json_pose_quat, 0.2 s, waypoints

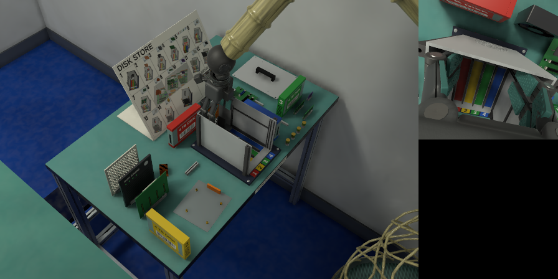R 773 -364 137, 4 -3 -100, -56 -83 0, 79. Base. Camera 699 627 1187, 6 -63 -77, -99 -10 0
{"arm": {"position": [0.773, -0.364, 0.137], "rotation": [0.010, 0.957, -0.290, 0.025], "gripper": 0.079}, "base": [0.000, 0.000, 0.000]}

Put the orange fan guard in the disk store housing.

{"arm": {"position": [0.773, -0.365, 0.126], "rotation": [0.004, 0.957, -0.290, 0.029], "gripper": 0.069}, "base": [0.000, 0.000, 0.001]}
